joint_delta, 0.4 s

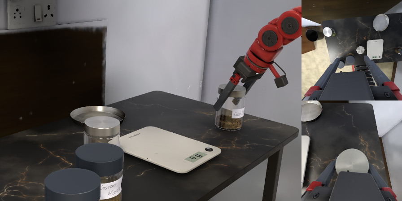R joints -3 2 27 23 47 -22 12, 586 -335 815, 49 -7 -87, -13 -99 0, 75. L joints 33 35 -21 3 11 -37 13, 696 171 1147, 0 0 -100, 0 -100 0, 80. Torso joints 784. Camera 39 737 1180, 57 -76 -30, -79 -61 6

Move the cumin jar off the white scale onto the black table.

R492499496496491504501481 L499500501500500500500500
